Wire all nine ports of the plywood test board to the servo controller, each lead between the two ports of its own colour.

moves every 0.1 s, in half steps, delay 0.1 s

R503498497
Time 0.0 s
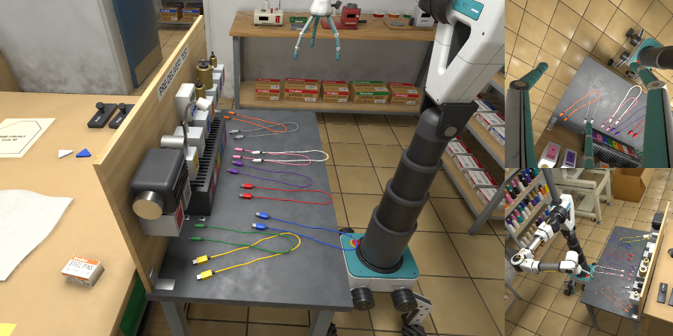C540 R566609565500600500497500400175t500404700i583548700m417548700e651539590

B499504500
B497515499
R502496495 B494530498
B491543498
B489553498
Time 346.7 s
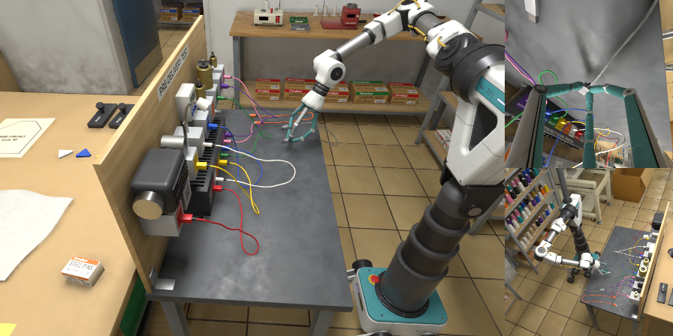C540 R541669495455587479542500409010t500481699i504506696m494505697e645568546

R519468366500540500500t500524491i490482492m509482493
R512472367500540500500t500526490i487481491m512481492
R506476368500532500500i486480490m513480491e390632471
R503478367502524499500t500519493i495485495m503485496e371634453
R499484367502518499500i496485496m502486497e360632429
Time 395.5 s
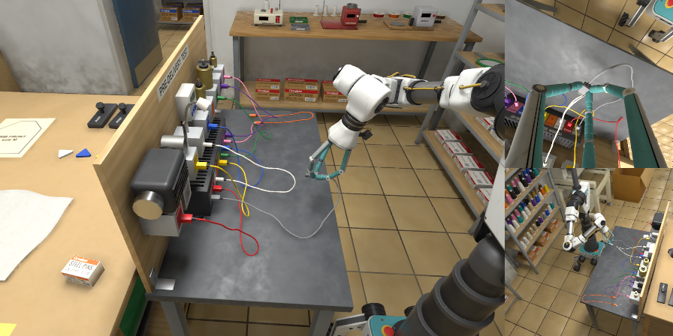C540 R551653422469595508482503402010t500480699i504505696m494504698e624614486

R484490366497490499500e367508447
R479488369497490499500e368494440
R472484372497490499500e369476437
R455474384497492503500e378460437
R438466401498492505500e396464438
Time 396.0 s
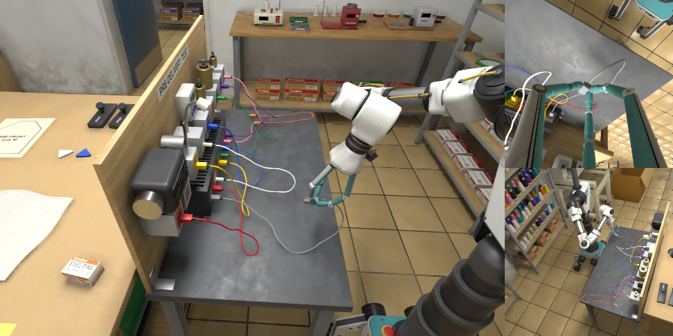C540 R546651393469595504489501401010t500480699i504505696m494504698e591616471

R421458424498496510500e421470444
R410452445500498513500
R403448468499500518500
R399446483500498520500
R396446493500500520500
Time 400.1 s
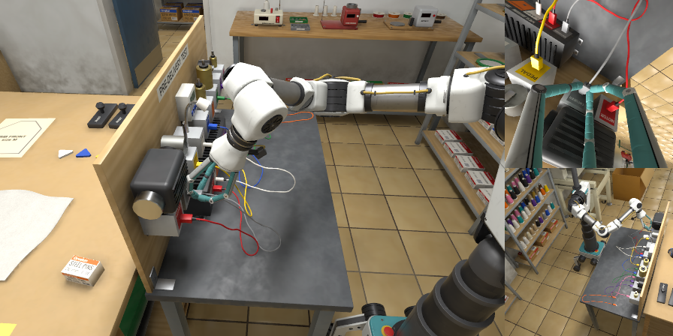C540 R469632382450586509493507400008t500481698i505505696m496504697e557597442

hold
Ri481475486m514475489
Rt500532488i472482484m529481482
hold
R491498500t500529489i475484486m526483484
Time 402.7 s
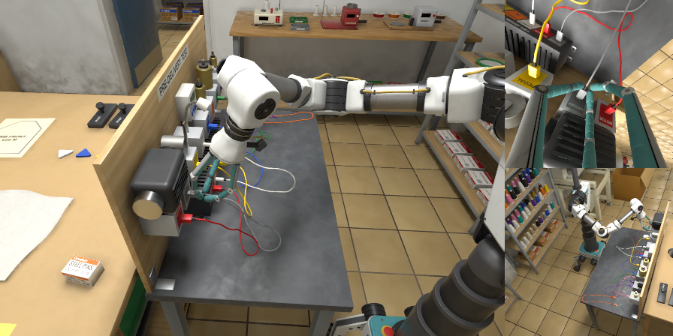C540 R473632383459591502495500400010t500483700i507504700m495506700e558598444

Rt500506500i495497500
Rt500506498i493496497m508493496
Rt500509496i490495495m512490494
Rt500509497i490496496
hold
hold
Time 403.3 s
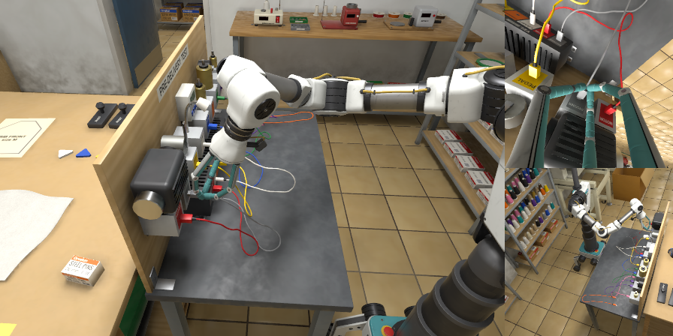C540 R473632383459591502495500400002t500487699i504500699m497505700e558598444

R495496494
R490494492
R483492492
R479492492m509491496
R472492493
R469494495
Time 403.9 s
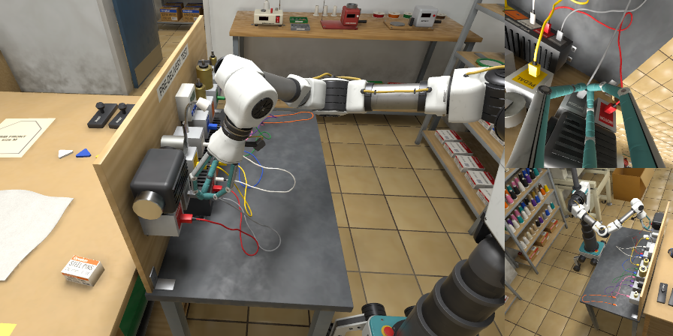C540 R472632383460592503494501400002t500487699i505499699m498505700e557597442

hold
hold
hold
R489498496
R499498498
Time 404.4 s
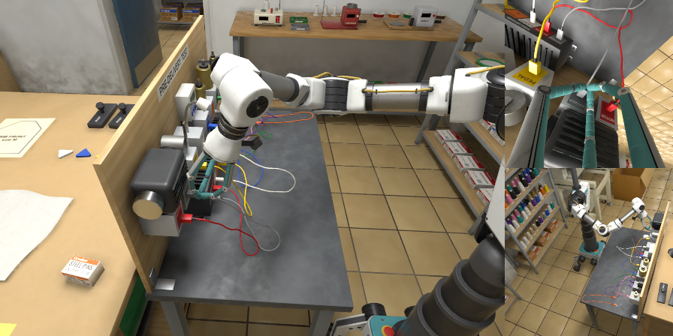C540 R471631383461592503494501400002t500487699i505499699m499505700e556596440

R508498498
R517498499
R517498499
hold
Ri490498496m511492495
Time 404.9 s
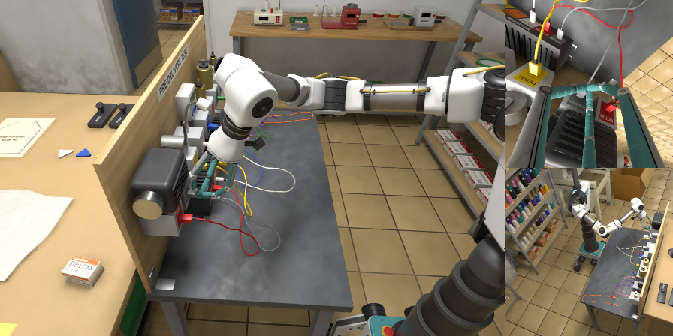C540 R472631383459591503494500400000t500491698i504498699m497503700e557597443

Rt500506498i488497495m512491494
Rt500507498i487497495m513491494
hold
Rt500504499i493500497m507495496
Rt500497500i503505499m497501498
Rt500493501i509509500m489505499
Rt500493501i509509501
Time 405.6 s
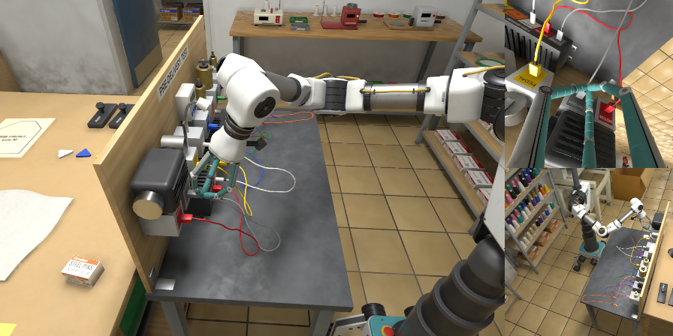C540 R473631383459591502495500400003t500489699i506501698m495504699e558597443

hold
hold
hold
R505494497
R518480496
R536464497t500498500i502501500m498501500
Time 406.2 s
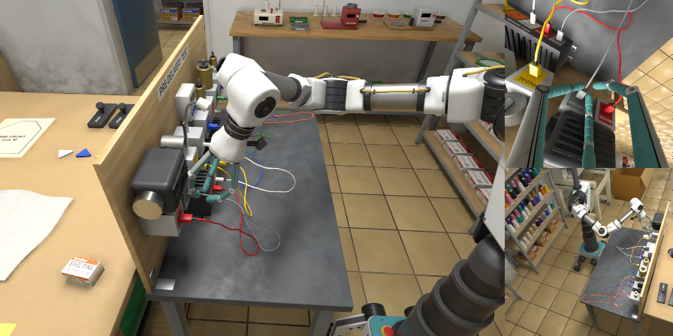C540 R473631383459591502495500400020t500484699i514508699m486508699e558597443

R560454501
R579454508e518472544
R596462517501498497500e529462562
R606468528500496496500e541452578
R612478541499496494500e551464582
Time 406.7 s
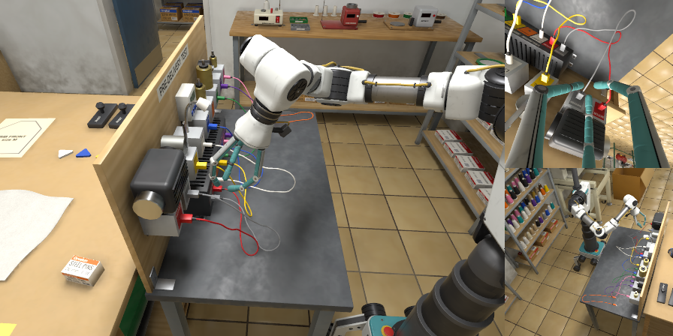C540 R488622385458591502495500400024t500482700i516509700m485509699e561593451

R608486553499496494500
R603496571
R595504586500496496500
R585514602500496496500
R575520611501496493500
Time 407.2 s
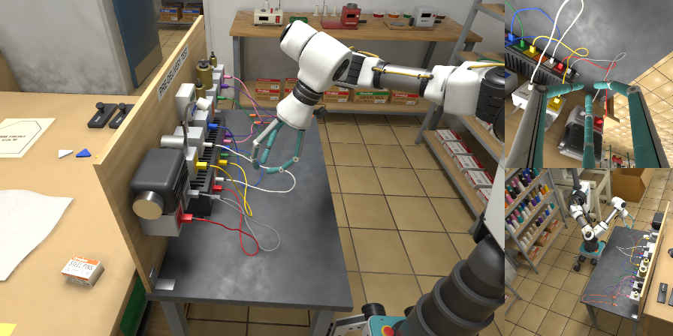C540 R511621400461592501498500400024t500482700i516509700m485509699e575588469

R571524615
R566526615500496496500
R561530617500496496500
R556534620500496496500
R547540619500496496500
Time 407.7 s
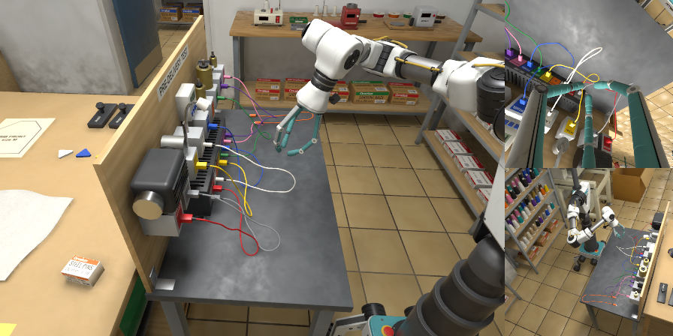C540 R526628426464593499501500400024t500482700i516509700m485509699e605586489

R542544619500496496500
R534548621
R528552622501498497500
R521556622501496497500
R519558621500496496500
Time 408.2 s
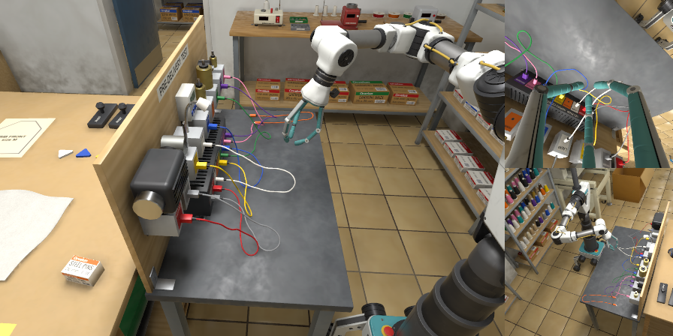C540 R534639454467594498504500400024t500482700i516509700m485509699e635575496

R519558621501496497500
R519558621501496497500
R520558619501498497500
R518554611501498497500
R513544591501498497500
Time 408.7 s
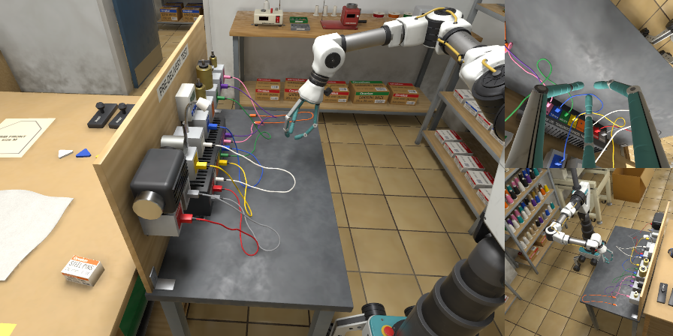C540 R538653481470595497507499400024t500482700i516509700m484509699e647566496

R511532567
R506516537
R505506515
hold
hold
